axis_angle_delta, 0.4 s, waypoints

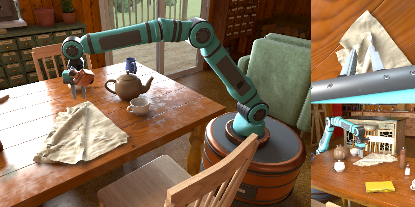R 1001 -94 835, 4 0 -100, -98 21 -4, 29. Camera 979 909 1331, -29 -82 -49, -94 33 0

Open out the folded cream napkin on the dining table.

position: 4.5 1.9 1.0; rotation: 0.02 0.07 -1.00 30.7; gripper: 3.0
